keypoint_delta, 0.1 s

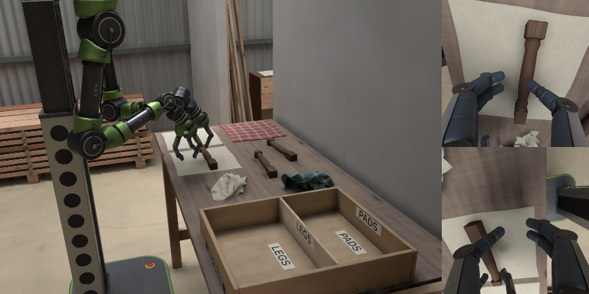R -160 605 1542, 0 100 0, -98 0 -18, 35, tips 0 -27 146, 12 26 147, -12 26 147. L -118 621 1695, 0 100 0, 97 0 26, 36, tips 0 27 146, 12 -26 146, -12 -26 146. Base. Camera 685, -2 35 94, 100 4 0

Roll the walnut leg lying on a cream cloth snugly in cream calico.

R492508510496500500505500499t500500500i500500500m500499500 L472497515503500501495499498t500500500i500501500m500500500 B500500500
